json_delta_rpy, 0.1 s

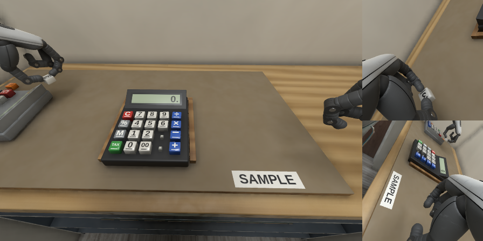R 436 -210 964, 1 0 -100, 17 99 0, 21, tips 17 22 106, 17 72 107, 6 44 74. L 508 403 941, 0 1 -100, -95 31 0, 7, tips 18 -30 107, 18 -61 108, 7 -45 63. Base. Head 11 47. Camera 258 15 1131, 67 13 -73, 19 -98 0

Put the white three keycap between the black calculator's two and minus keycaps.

{"left": {"position": {"x": -5.3, "y": -20.0, "z": -0.1}, "rotation": {"roll": 0.0, "pitch": -0.2, "yaw": -9.7}, "grip": 0.00}}
